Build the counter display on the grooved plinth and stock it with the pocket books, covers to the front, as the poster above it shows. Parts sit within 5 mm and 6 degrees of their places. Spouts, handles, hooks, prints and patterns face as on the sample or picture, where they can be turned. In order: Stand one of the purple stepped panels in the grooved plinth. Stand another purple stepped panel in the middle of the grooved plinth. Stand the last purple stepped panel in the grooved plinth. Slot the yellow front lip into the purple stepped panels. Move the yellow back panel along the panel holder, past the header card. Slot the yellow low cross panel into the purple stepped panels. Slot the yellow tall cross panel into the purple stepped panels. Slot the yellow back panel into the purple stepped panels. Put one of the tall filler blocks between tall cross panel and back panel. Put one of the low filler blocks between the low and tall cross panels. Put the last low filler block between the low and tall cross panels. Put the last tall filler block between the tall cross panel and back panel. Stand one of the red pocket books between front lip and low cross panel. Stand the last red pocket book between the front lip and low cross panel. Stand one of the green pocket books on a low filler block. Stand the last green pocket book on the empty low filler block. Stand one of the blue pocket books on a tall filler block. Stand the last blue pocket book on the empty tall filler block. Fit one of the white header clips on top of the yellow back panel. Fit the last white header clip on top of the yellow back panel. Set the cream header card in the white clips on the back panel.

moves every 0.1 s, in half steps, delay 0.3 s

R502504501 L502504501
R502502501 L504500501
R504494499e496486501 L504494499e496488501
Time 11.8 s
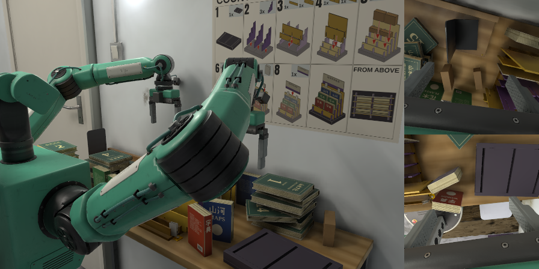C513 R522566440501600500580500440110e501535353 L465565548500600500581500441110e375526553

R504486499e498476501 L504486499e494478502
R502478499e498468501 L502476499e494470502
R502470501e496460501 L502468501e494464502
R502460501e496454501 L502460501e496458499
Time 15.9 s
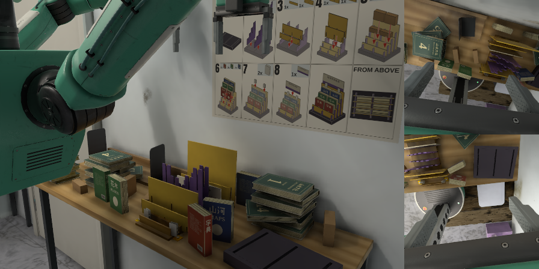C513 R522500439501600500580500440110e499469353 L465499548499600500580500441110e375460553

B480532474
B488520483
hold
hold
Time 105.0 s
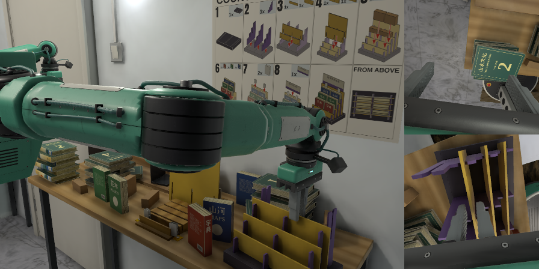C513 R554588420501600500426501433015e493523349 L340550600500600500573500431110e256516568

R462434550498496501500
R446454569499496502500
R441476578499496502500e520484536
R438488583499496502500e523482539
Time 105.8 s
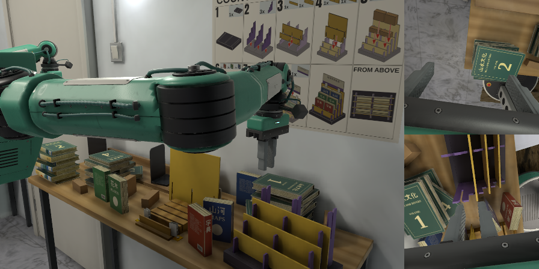C513 R537567442500600499429499430020e497519356 L340550600500600500573500431110e256516568

R435492582501496502500
R437492581501496502500e522482566
R437492581499496502500e521476575
R436492584499494502500e518480582
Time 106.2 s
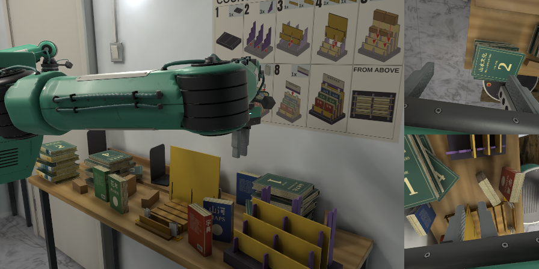C513 R523565460499600497431497428020e503516368 L340551600500600500573500431110e256516568

R436492584e514484583
R437492581499496502500e511484586
R437492579499496502500e507486587
R440498577501496502500e503488586
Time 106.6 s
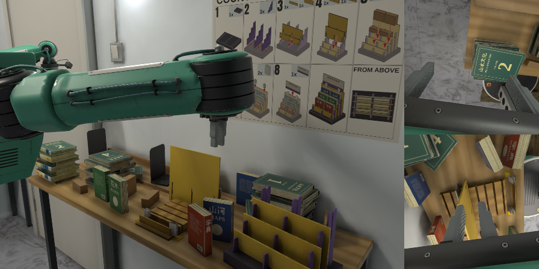C513 R509563479498600496434496425020e508512385 L340551600500600500573500431110e256516568

R456520558
R472538533501498502500
R489530511
R497510503
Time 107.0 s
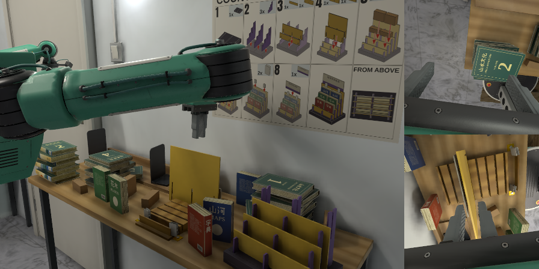C513 R495562497497600495436494423020e510509405 L340551600500600500573500431110e256516568

hold
hold
hold
hold
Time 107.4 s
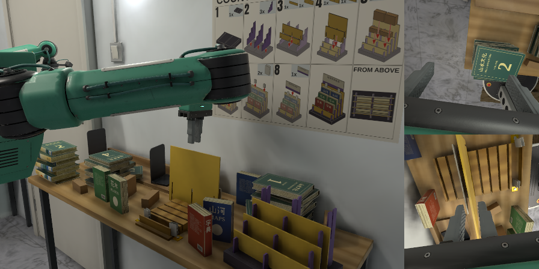C513 R493567500496600495436494423020e510511410 L340551600500600500573500431110e256516568

R501502496
hold
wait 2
R501514498
R503528495
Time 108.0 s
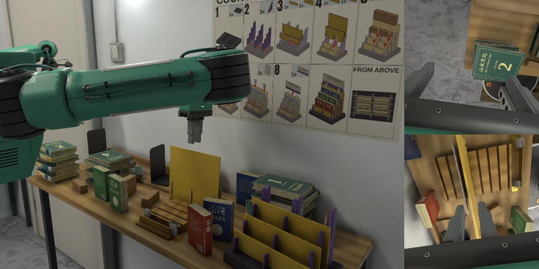C513 R493567500496600495436494423020e510511410 L340551600500600500573500431110e256516568

R503538495501502498500
R501542496
R496542495500500500500
R497536497
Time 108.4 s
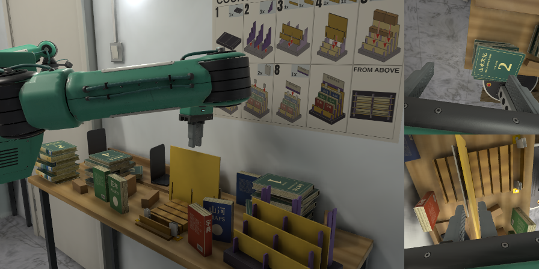C513 R494571499496600495436494423020e510513409 L340551600500600500573500431110e256516568

R497526497
R499514498
R499508498
R499506498
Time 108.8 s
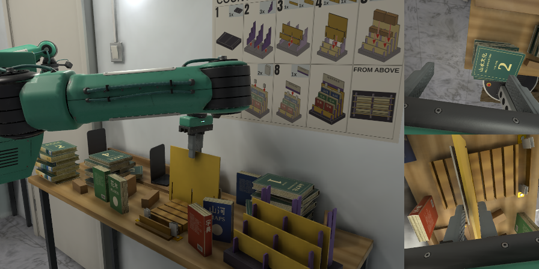C513 R494580499497600495436494423020e510517409 L340551600500600500573500431110e256516568

hold
R499502498
R499502498500500500480
hold
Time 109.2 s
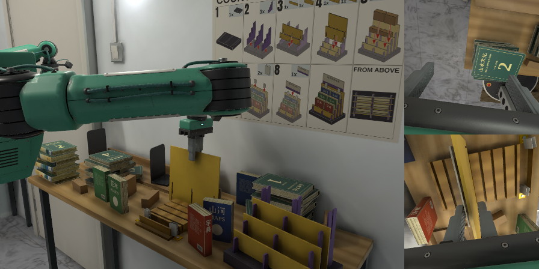C513 R494581499497600495436494423020e511517409 L340551600500600500573500431110e256516568

hold
hold
hold
hold
R500484500e499484502
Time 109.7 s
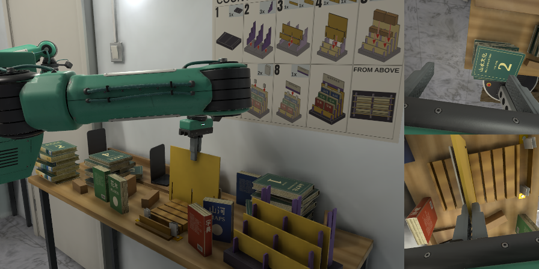C513 R494581499496600495436494423003e511518409 L340551600500600500573500431110e256516568

R500466500
R500456500
R500450500
R503428503
R505410503
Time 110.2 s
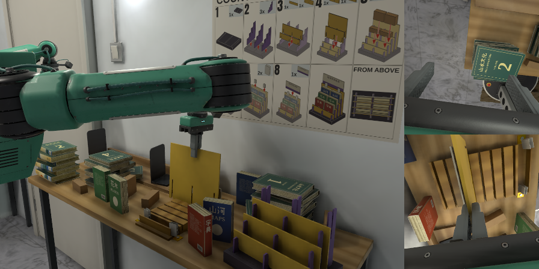C513 R494577499496600495436494423003e510515409 L340551600500600500573500431110e256516568

R509402495e493456498
R517402485e492456488
R529408471502502499500e493464475
R542422455e495474458
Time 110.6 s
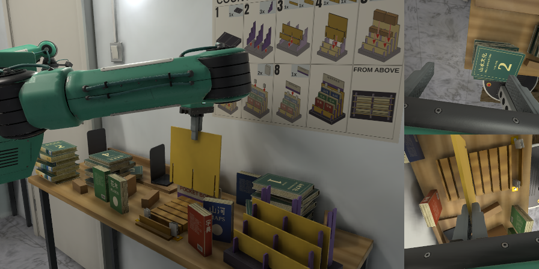C513 R495561500497600495436494423003e510509409 L340551600500600500573500431110e256516568

R554440440502502499500
R562458429501504498500
R566476422501504498500
R565490420499504498500
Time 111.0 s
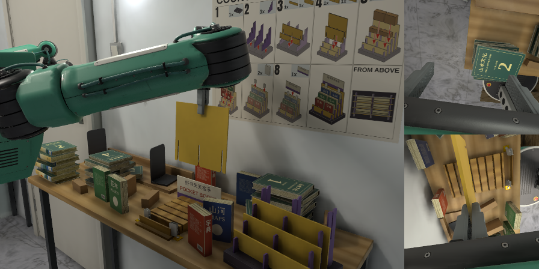C513 R501541494497600496435495424003e508502403 L340551600500600500573500431110e256516568

R565496420499506498500e490512434
R567496419501506498500e487508437
R567496419501504498500e486510440
R567496419501504498500
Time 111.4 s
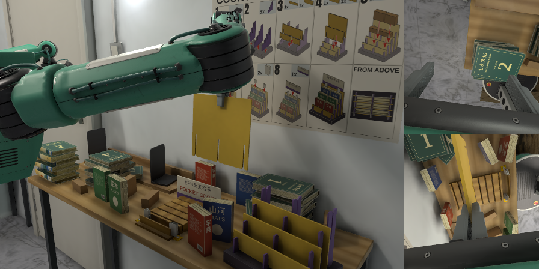C513 R517534475498600497432496426003e507504385 L340551600500600500573500431110e256516568

R567498419
R565498420501504498500
R565498418501506498500
R565498418
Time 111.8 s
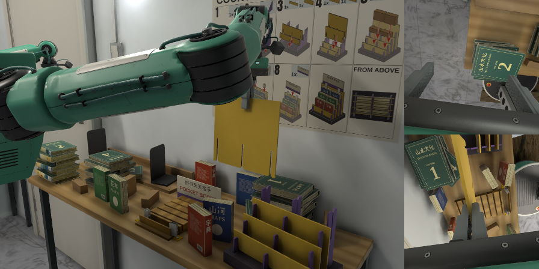C513 R531533460499600498430498429003e504506375 L340551600500600500573500431110e256517568

R565498420499504498500e488502472
R562502425499504498500
R545522444501504498500
R527540463
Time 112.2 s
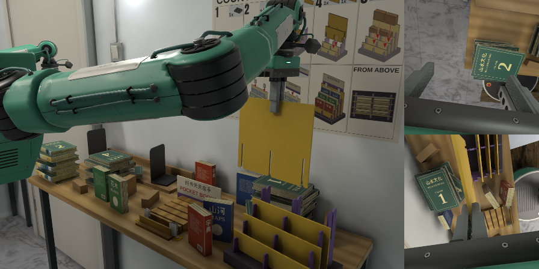C513 R545533442499600500428499431003e501510366 L340550600500600500573500431110e256517568

R512528484
R501510496
hold
hold
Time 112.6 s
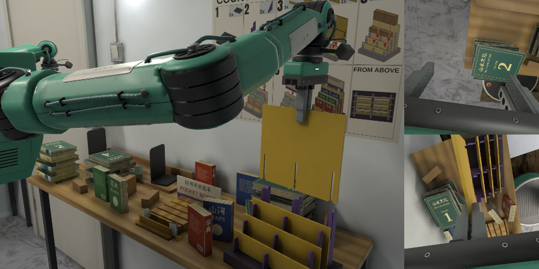C513 R557538429500600500426500433003e499512361 L340551600500600500573500431110e256516568

hold
hold
hold
R496500501
hold
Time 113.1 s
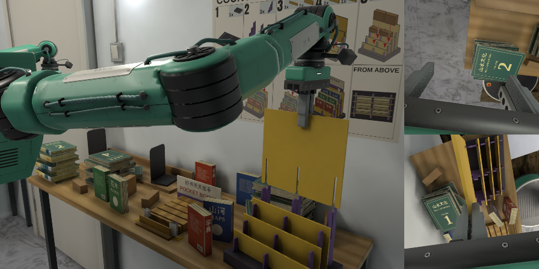C513 R557538429500600500426500433003e499512360 L340551600500600500573500431110e256516568

hold
hold
R497516497
R495534497
R497544497
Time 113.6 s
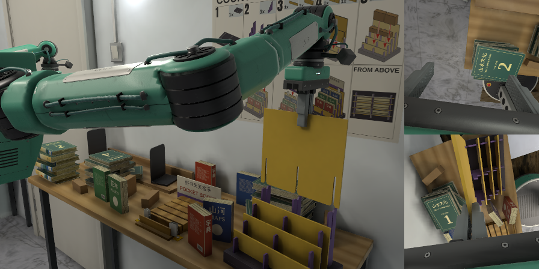C513 R556538429500600500426500433003e499512361 L340551600500600500573500431110e256516568

R498546499
R498550499
R499552498
R499548496500500500500
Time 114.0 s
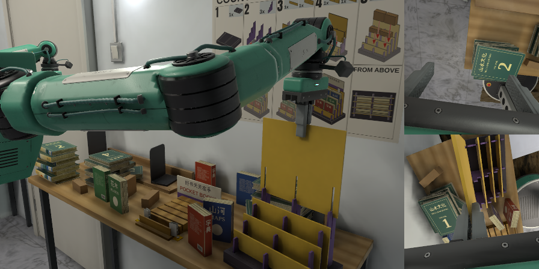C513 R556545429500600500426500433003e499514359 L340550600500600500573500431110e256516568

R499544496
R498534499
R498526499
R499518498
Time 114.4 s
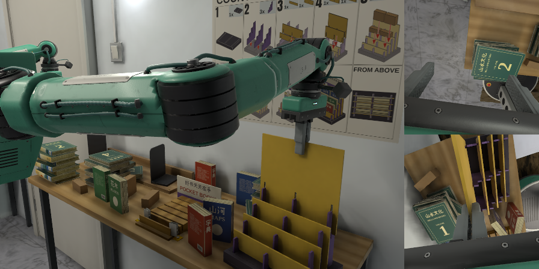C513 R556556429500600500426500433003e498517357 L340551600500600500573500431110e256516568

R499514498
R498508499
hold
hold
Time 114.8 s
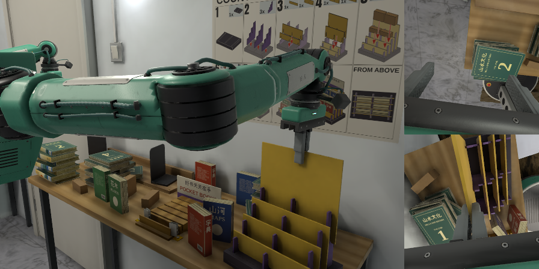C513 R556560429500600500426500433003e498518357 L340551600500600500573500431110e256516568

hold
R499512498
R499524496
R501534496
R501538496
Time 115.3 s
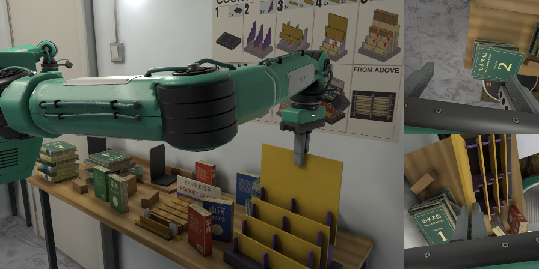C513 R556561429500600500426500433003e498518356 L340551600500600500573500431110e256516568

R501540496e501498502
R501540496498502499500
R501536496
R500530494
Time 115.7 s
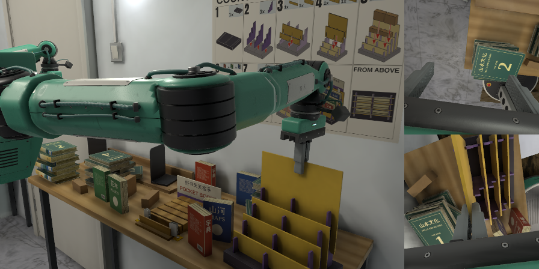C513 R556568429500600500426500433003e497519356 L340551600500600500573500431110e256516568

R501522496
R501516496
hold
R501508496
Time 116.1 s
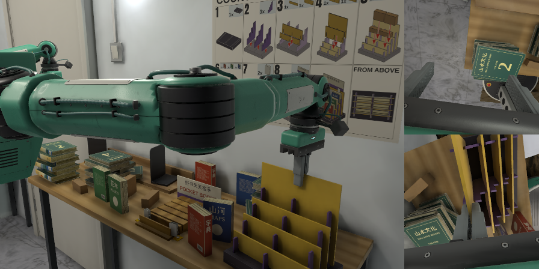C513 R557574429500600500426500433003e497520356 L340551600500600500573500431110e256516568

hold
hold
R501506496
R499504498500500500512
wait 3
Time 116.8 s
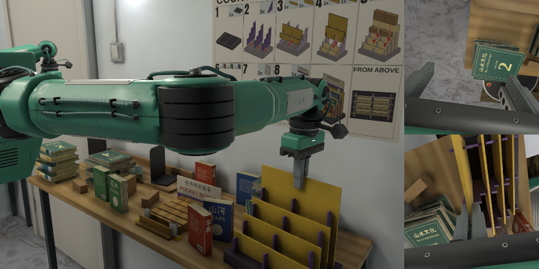C513 R557575429500600500426500433003e497520356 L340551600500600500573500431110e256516568

hold
hold
R498480499
R498458501
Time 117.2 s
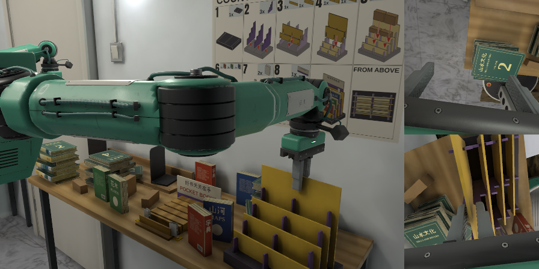C513 R557575429500600500426500433015e497520356 L340551600500600500573500431110e256516568

R498446501
R500442500500500500540
R505426503500498500540
R514416513500492500540
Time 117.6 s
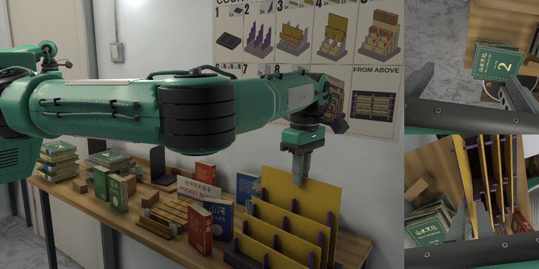C513 R557571429500600500426500433015e497520356 L340550600500600500573500431110e256516568

R534446534500482500540e525472553
R554490554500472500532e530474571
R559536558499468498500
R556568553499470498500
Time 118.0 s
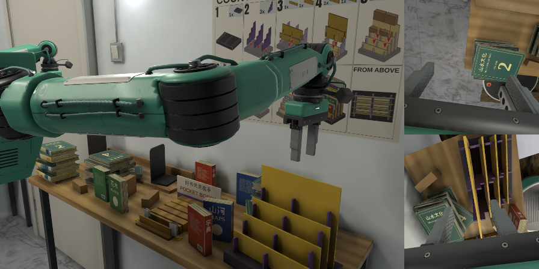C513 R559553431500600501429501430074e501515362 L340550600500600500573500431110e256516568

R552582548499472498500
R549586545499474498500
R544592540499478498500
R539598535501480498500e514530565
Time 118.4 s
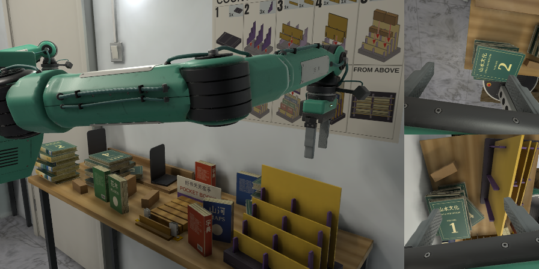C513 R570559443500600500444500417095e506514375 L340551600500600500573500431110e256516568

R530604525502484499500e509536556
R521604517499490498500e504542546
R513596509499494498500e501538533
R505576503
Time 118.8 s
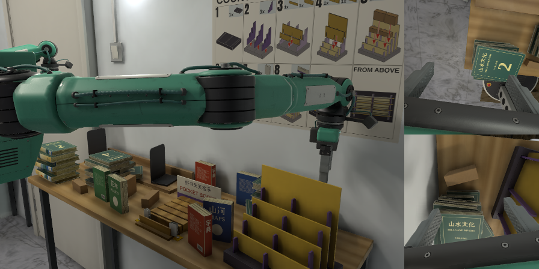C513 R580579452500600500460500408095e510520391 L340551600500600500573500431110e256516568

R499542498
R499514498
hold
hold
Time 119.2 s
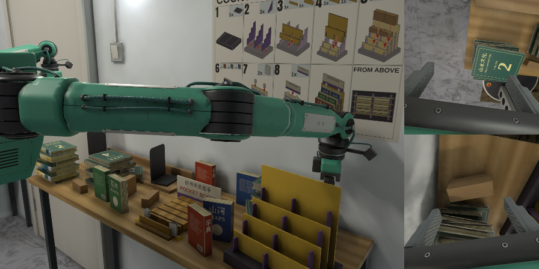C513 R584600455500600500465500406095e510529400 L340551600500600500573500431110e256517568

R496514501500498500500
R496528501
R496534499
R498532499
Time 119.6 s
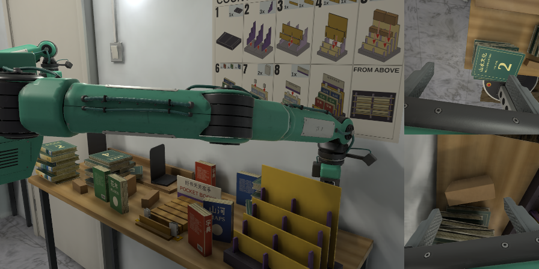C513 R584601455500600500465500406095e510530400 L340551600500600500573500431110e256517568

R498522499
R498512501
R499506498
R499506498
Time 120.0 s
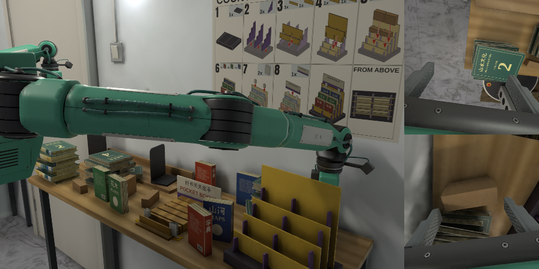C513 R583607456500600500466500406095e510533401 L340551600500600500573500431110e256517568

hold
hold
R499500498499500498482
hold
